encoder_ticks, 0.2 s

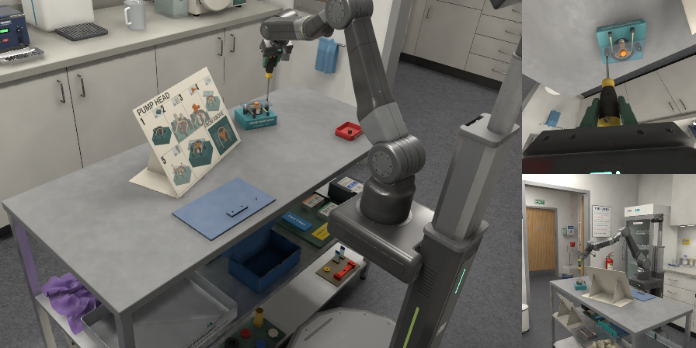R joints 7 44 62 -12 44 21, 757 -180 244, 48 -20 -85, 37 93 -1, 33. Torso joints 522. Base. Camera -497 1095 901, 59 -60 -54, -68 -73 6
2125,2548,2749,1911,2554,2285,33,522,0,0,2048

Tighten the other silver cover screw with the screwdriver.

2125,2548,2746,1909,2557,2298,23,522,0,0,2048
